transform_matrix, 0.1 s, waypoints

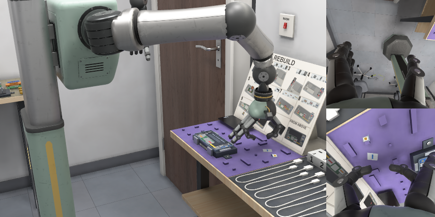R 571 -275 44, -1 0 -100, -95 31 1, 36, tips 0 -28 129, 23 103 129, 0 26 131, -23 100 131. L 379 349 255, 0 0 -100, 0 -100 0, 126, tips 0 76 145, 23 -74 147, 0 -74 147, -23 -74 147. Base. Camera -225 -1324 632, 36 87 -34, 92 -40 -4
right matrix: -0.313 -0.950 -0.011 0.571 -0.950 0.313 0.003 -0.275 0.001 0.011 -1.000 0.044; gripper: 0.036; thumb: 0.000 -0.028 0.129; index: 0.023 0.103 0.129; middle: 0.000 0.026 0.131; ring: -0.023 0.100 0.131
left matrix: 1.000 0.001 -0.002 0.379 0.001 -1.000 0.001 0.349 -0.002 -0.001 -1.000 0.255; gripper: 0.126; thumb: 0.000 0.076 0.145; index: 0.023 -0.074 0.147; middle: 0.000 -0.074 0.147; ring: -0.023 -0.074 0.147
base: 0.000 0.000 0.000

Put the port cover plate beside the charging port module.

right matrix: -0.331 -0.943 -0.012 0.582 -0.944 0.331 0.002 -0.282 0.002 0.012 -1.000 0.037; gripper: 0.035; index: 0.023 0.102 0.130; ring: -0.023 0.104 0.128
left matrix: 1.000 0.001 -0.001 0.379 0.001 -1.000 0.001 0.349 -0.001 -0.001 -1.000 0.255
